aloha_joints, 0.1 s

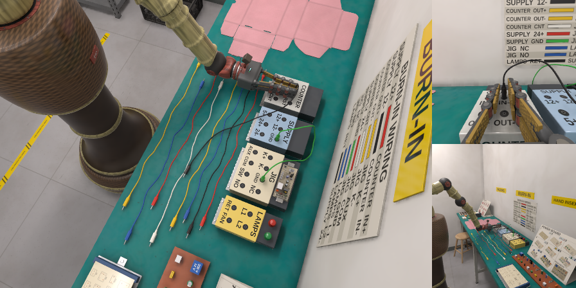R joints -5 68 63 23 -156 65 -12, 866 -22 76, 96 -28 -3, -28 -96 3, 19. Torso joints 407. Base. Camera 711 -587 895, -8 38 -92, 99 11 -5
[-0.096, 1.194, 1.095, 0.398, -2.720, 1.126, -0.204, 0.14, 0.407, 0.000, 0.000, 0.000]

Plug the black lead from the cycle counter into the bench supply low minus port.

[-0.102, 1.163, 1.124, 0.418, -2.716, 1.144, -0.199, 0.14, 0.407, 0.000, 0.000, 0.000]
